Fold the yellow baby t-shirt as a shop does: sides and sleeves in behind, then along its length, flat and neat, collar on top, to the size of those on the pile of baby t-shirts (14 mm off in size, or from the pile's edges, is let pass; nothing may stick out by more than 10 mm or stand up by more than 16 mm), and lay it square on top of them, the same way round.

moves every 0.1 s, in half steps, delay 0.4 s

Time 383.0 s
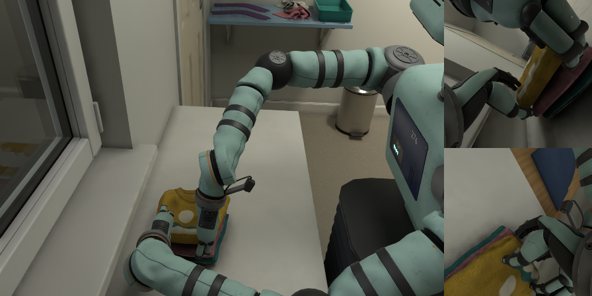C535 R490667398485589544484541410053t513507604i518573605m503572605e530591462 L466666402479586547484544412054t513494605i518428605m504428605e535640334

R502502498490500502500t500503500m500498500 L502498498490500504500t500498500i500502500m500502500
R501500494494500501500t500502500i500499500 L503498493t500498500i500501500
R501498492t500507500i500495500m500496500 L503498491500500500500t500493500i500505500m500504500
R503498493t500501500i500499500m500499500 Lt500499500i500501500m500501500
Rt500507500i500495500m500497500 Lt500493500i500505500m500503500
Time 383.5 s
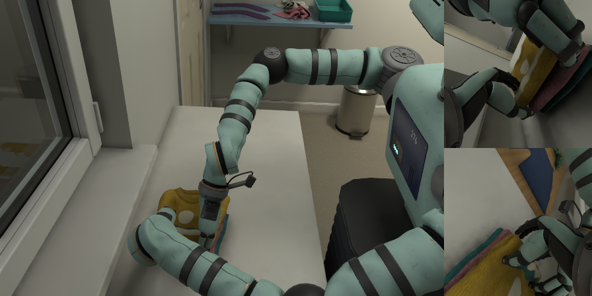C535 R490668399481595524483521404049t513509604i518570605m504571605e530594472 L465668402475593528483524405049t513491605i518430605m504429605e533637333

Rt500498500i499500500m500499500 Lt500501500i499500500m500501500
Ri500501500 Li499500500
Rt500497500i500501500 Lt500503500i500499500
hold
hold
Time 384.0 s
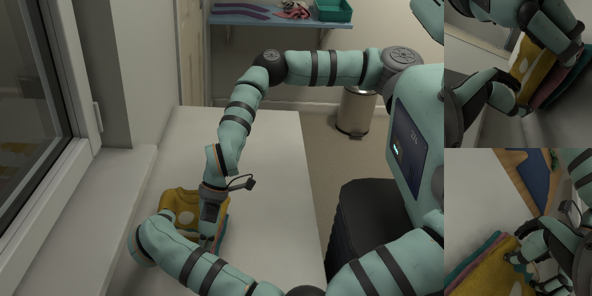C535 R490669397481596523483520404041t513514604i518566605m504568605e530595471 L465668401475593528483524405041t513486605i518433605m504432605e534637333

R502498500498500500500t500502500i500499500m500499500 L502498500496500501500t500499500i500501500m500502500
R502498498494500501500t500507500i500496500m500498500 L502498498494500501500t500497500i500503500m500503500
R502498498494500501500t500502500i500499500m500499500 L501498496t500496500i500502500m500501500
R501498496494500501500t500506500i500496500m500497500 L501498496t500492499i500505499m500502499
R501498494t500501500i500498500m500498500 L503498493t500499500i500501500m500501500
R501498492t500503500m500499500 L503498493t500496500i500504500m500503500
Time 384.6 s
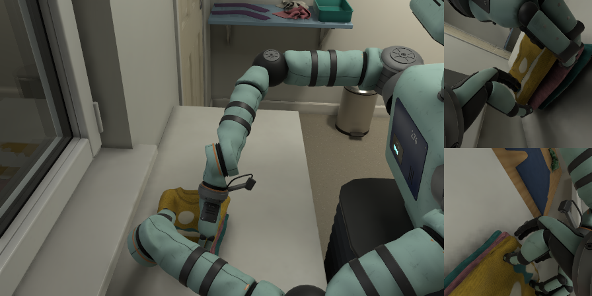C535 R490669397481596522483519403042t513512604i518567605m504567605e530595472 L465669401475593526483522404043t513488605i518433605m504433605e533636333

R501498492t501508498i500494499m500497499 L501498494502500500500t500499500i500501500m500502500
R501498496t500500499i500499500m500499500 L501496494t500499500m500501500
Rt500505499i500496500m500498500 Lt500493499i500504500m500502500
Rt499497501i500501501 Lt499500500i500501500
Rt500501500i500498500 Lt500497500i500502500
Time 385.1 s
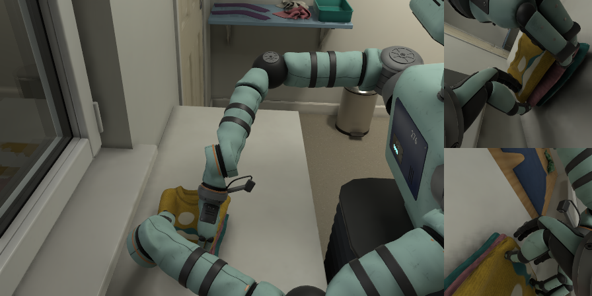C535 R489669395481596519483515403034t513517605i517563605m504565605e530597471 L465669399475593526483522404034t513483604i518437605m504436605e534636332

Rt500497501i500501500m500499500 Lt500503500i500500501m500502500
R502496500m500499500 Lt500502500i500500501
hold
R504496499504500501500 L502496500504500499500i500500499
R504496499510500500500 L502496500510500498500t500501500
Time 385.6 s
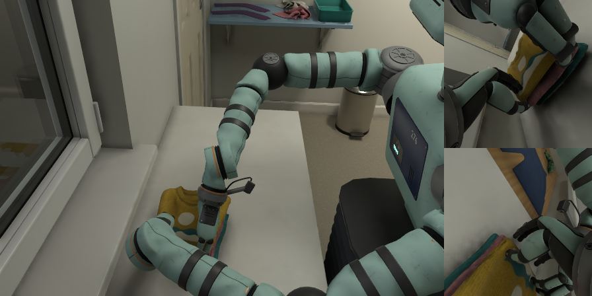C535 R489669394481596519483515403030t513518604i517560605m504562605e530597471 L465669398475593527483523404029t513481604i518440606m504439605e534636332

R502496500516500497500 L502496498516500497500
R502494498520500497500i500501500 L502494498520500497500t500502500i500499500m500499500
R502494498524500496500 L504494497524500498500
R502496498526500496500t500499500m500501500 L504496497526500498500i500498500m500498500
R504496497528500495500i500501500 L502496500528498497500t500502500i500497500m500498500
R502496500528500495500 L502498502526498498500i500498500
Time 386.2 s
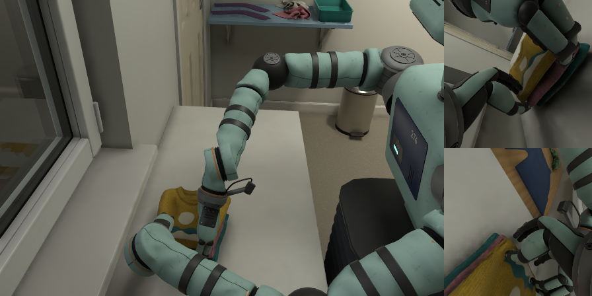C535 R489669394482594527483524405031t513517605i517561605m504561605e530595465 L465669398477591535483531407030t512482604i518440605m504440605e535638332

R503496504524500496500t500497500i500503500m500502500 L505498505522498498500t500503500i500497500m500497500
R503498506520500497500t500499500i500501500m500501500 L505498507518498501500t500501500i500499500m500499500
R504498510514500500500t500498500i500502500m500502500e506496477 L506498509513498502500t501503500i500498500m500498500
R504498511508500501500 L506496513505498503500
hold
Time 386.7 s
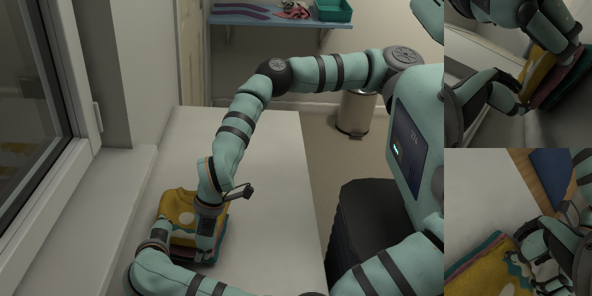C535 R489668394486586549485547413033t513517605i518562605m504562605e531594452 L465668398479580556485553417035t512484604i518437605m504437605e538643334

L503498504500498502500m500499500
L502498502
hold
Rt500501500i500499500m500499500 Lt500499500m500501500
R505496505502500500500 L503496504
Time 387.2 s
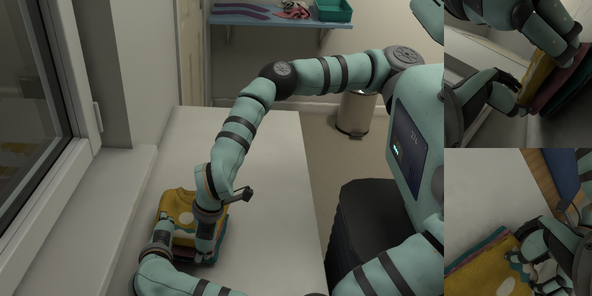C535 R489668396487581557485555418037t512515605i518564605m504564605e532593449 L465668401477576561485559421040t513487604i518435605m504435605e539645335

R505496507504500499500 L505494507504498501500i500501500
R504496510504500499500i500499500m500499500 L506494511506498501500t500497500i500502500
R504496513504500499500t500502500i500498500 L504496513504500501500t499500500i500500501
R504496513506500499500t500503500 L504496513504500499500t500499500i500500501
R504496511506500499500t500501500 L504496513506500499500t500494500i500504500m500503500
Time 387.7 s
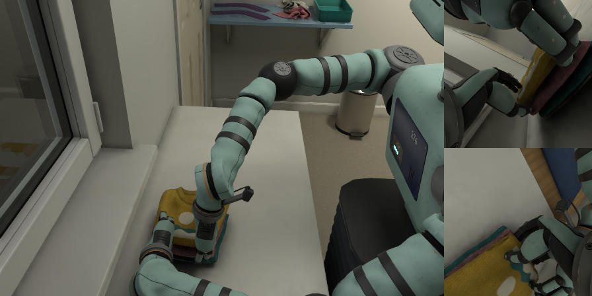C535 R490668397487580559486557419036t512515605i518564605m504564605e532593449 L466668401475574562486561422039t513487604i518435605m504435605e540646335

R504496510504500499500t500501500i500498500m500498500 Lt500497500
R503494506t500506499i500496499 L505496503504500499500t500496500i500506499m500505500
Rt500503500i500496500m500497500 L504494501t500497500i500506500m500505500
R502494500t500505500i500495500m500495500 L502494500502500500500t500496500m500505500
R502496498t500504500 L502496498i500505500m500505500
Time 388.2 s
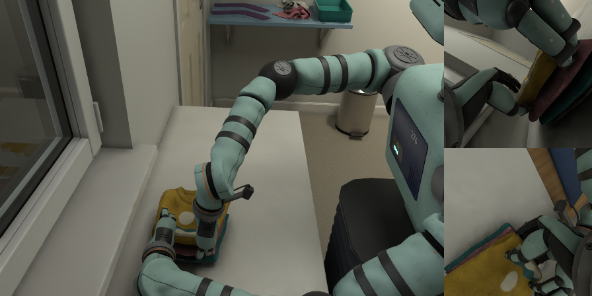C535 R490668399488578562486560421033t513517605i518562605m504563605e532592449 L466668404476572565486564424032t513482604i518438606m504437605e540647337

R503496495t500504500i500495500m500496500 L503496495502500500500t500496500i500506500m500505500
R501496496504500499500t500504500i500495500m500496500 L503496495504500499500m500505500
R501496496508500499500t500504500i500495500m500496500 L501496496506500501500t500496500i500505500m500505500
R502496498508500499500t500504500i500495500m500495500 L501496496t500496500i500506500m500505500
R502496500t500505500i500495500m500495500 L502496500502500500500t500496500i500506500m500505500
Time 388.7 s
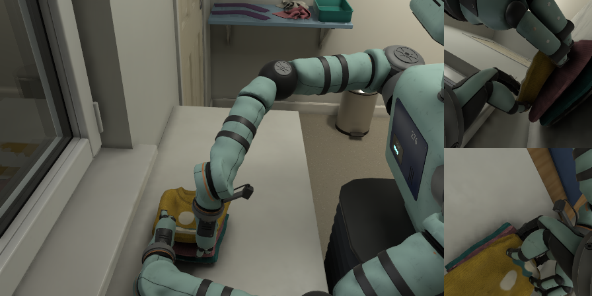C535 R490668399488578562486561422020t513523604i517555605m504557605e532592448 L466667403476570567487566426021t513479604i518446605m504445605e540647337

Rt500505500i500494500m500495500 Lt500496500i500506500m500505500
Rt500505500i500494500m500495500 Lt500495500i500507499m500505500
Rt500506500i500493500m500495500 Li500507499m500505500
Rt500508499i500492499m500494500 Lt499494500i500507498m500506500
Rt500504499i500492498m500494500 Lt499493499m500506499
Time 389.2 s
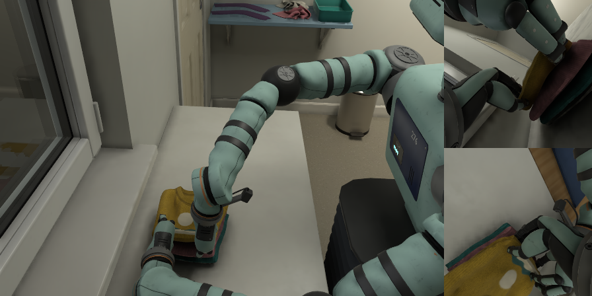C535 R490667398489575566487564425009t513528605i518549606m504551605e533593444 L466667402476568569487568428009t513474605i518453606m504452605e540647338

Ri500496499m500493499 Lt500497499m500507499
Rm500493499 Lt500490497i499506498m500504498
Rt500509498i499496499m500497499 Lt501483495i498510496m500505497
Rt500516496i499491497m500497498 Lt501477492i498513494m500506496
Rt501522493i498488495m500495496
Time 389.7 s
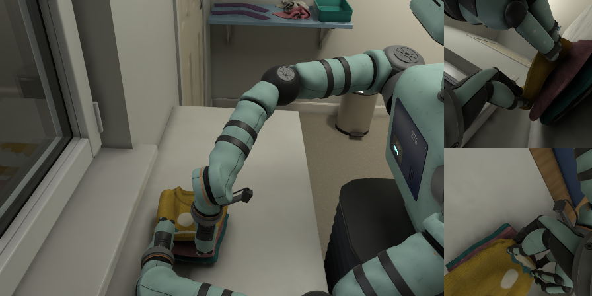C535 R490667398489575566487564425006t513526606i518543606m504545606e533593444 L466667402476568569487568428003t513473606i518459605m504458607e540647337

Rt501525491i498486494m501493496
Rm501493496
hold
R504496499 L504496499
R504494497 L504494497
R503492495m500492496 L503492495
R503492495502502502500 L505492495
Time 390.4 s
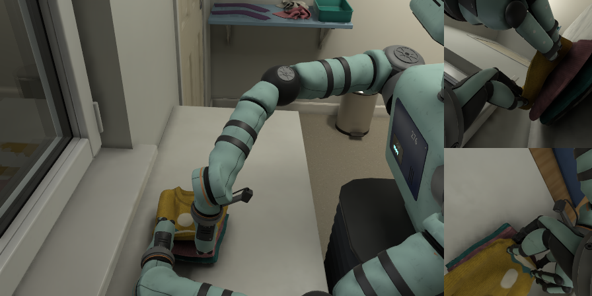C535 R490667398489575566487564425004t514527606i522542606m504544606e533593444 L466667402476568569487568428001t513472605i517458605m502458606e540647337

R505492495 L505492495502502500500
R505492493 L505492493
R505496491 L505494493
R505498493502502500500 L505496493
R505498495 L505498495
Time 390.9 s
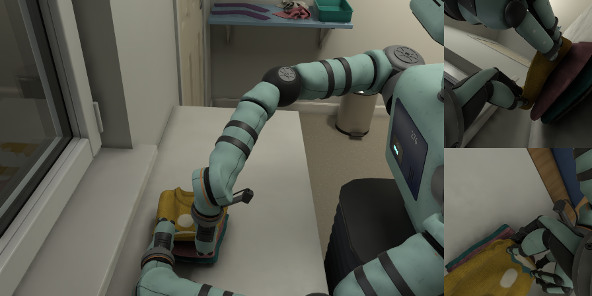C535 R490667396489574566486565425004t514527606i523542605m503544606e533593442 L466667401476568569487569428001t513472605i517458605m502458606e541647336

R505498495 L503498495502502500500
hold
hold
hold
R503496504t501523492i494489495m501493497 L505496503t502481493i499512495m501505497
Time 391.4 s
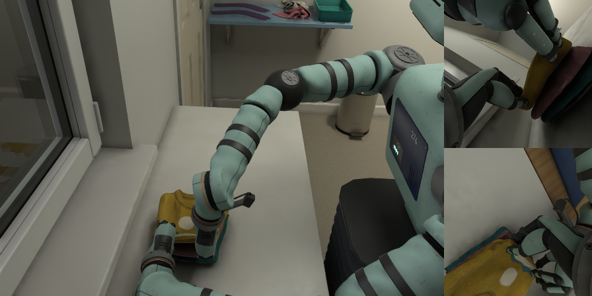C535 R491666394490573567485566426004t514527606i522542605m503544606e534594439 L467666399477567571486570429001t513472605i517458605m502458606e541647335

R503494506t500518495i495493497m500496498 L505494505t501486496i500507497m501502498
R503494506498500500500t499505498i497503500m500504499 L503494506498498500500t500497499i500494500m501493499
R503496506496500501500t499506498m500501499 L503496504496498501500t500495499i500493501m501496499
R505498503492498501500t500501498i498508499m500506499 L502498500494500501500t500501499i500489499m501491499
R502498500490500502500t500504498i498504498m500502499 L502498498494500501500t500499499i500494499m501496500
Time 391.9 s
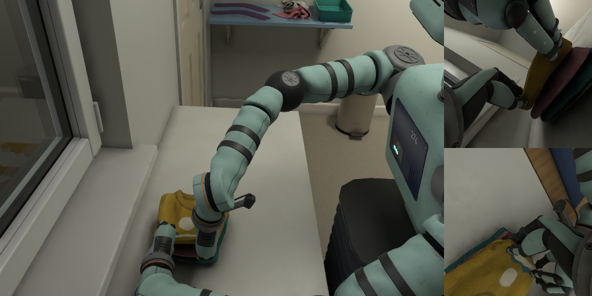C535 R491666394490573567485566426004t513527606i520543606m504544606e534594440 L467666399478567571486570430002t513472605i518459605m503458606e541647335

R502498498492500501500t500498498i497509498m500507499 L502496498494500503500t500505499i500491498m500492500
R503496495492500501500t500499499i498506499m500504499 L503496495492500503500t500503500i500498500m500497500
R501496496488500502500t500492499i499510499m501509499 L503496495488500502500t500508500i500494500m500493500
R501494496486500502500t500494500i501504501m500504500 L501496496486500502500t500505500i500498501m500497500
R503494495486500502500t500490501i501507501m500507501 L501494496486500502500t500509500i500493500m500492500
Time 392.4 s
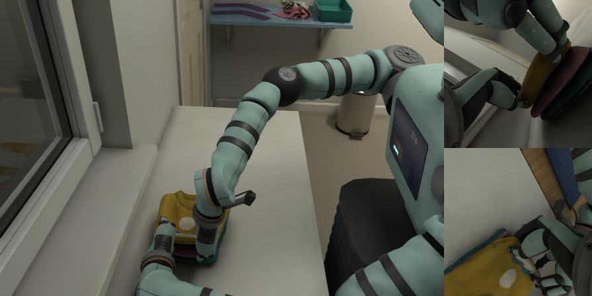C535 R491667394489577563485561422010t513529604i517551604m503551605e533593443 L467666399476570568486566427011t513472604i518447605m504448605e541647334

R502496498486500502500t500494501i501503501m500503501 L501494496486500502500t500503500i500498500m500498500
R502496498486500502500t500491501i501507501m500508501 L501494496486500502500t500507500i500493500m500494500
R502494500486500502500t500497500i500502500m500502500 L502492498486500502500t500503500i500497500m500498500
R502490502486500502500t500493500i500506500m500507500e496492523 L504488501487500504500t500508500i500493500m500493500e490484488
R501486506486500502500 L502484502489500504500i500494500m500494500e490484488
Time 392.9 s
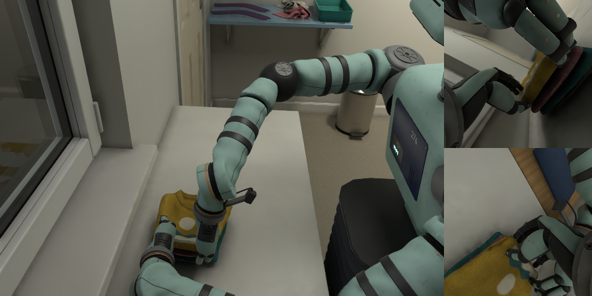C535 R490666392487584552483550415031t513518604i517562605m504561605e532592448 L466666396475578558484556418029t513481604i518440605m504440605e540646332

R503490504 L502488502492500501500t500505500
hold
hold
hold
R503486504496502501500t500499500i500501500 L504486501498500502500t500499500i500501500m500501500
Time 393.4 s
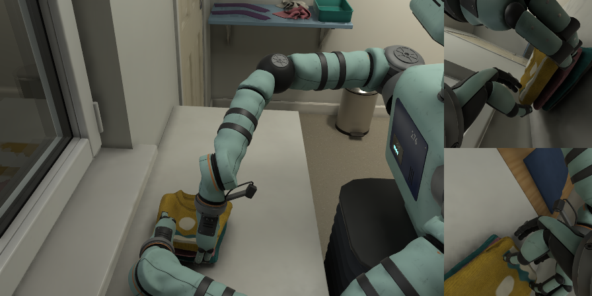C535 R490665391486589543483541410045t512510604i518568605m504569605e531590454 L466665396473582550483547413045t512489604i518432605m504432605e539643328

R505476505494504501500i500502500m500501500 L505476503494498503500t500498500i500502500m500502500
R505472507494506501500t500499500 L503474508492498503500t500495500i500503500m500501500
R505474507494508501500t500498500i500502500m500502500 L503476508494500503500t500498500m500502500
R503478508492508499500 L503478508494500503500t500497500i500502500
R503480508490510500500t500497500i500502500m500502500 L501482508492498501500t501492499i500505499m500504499
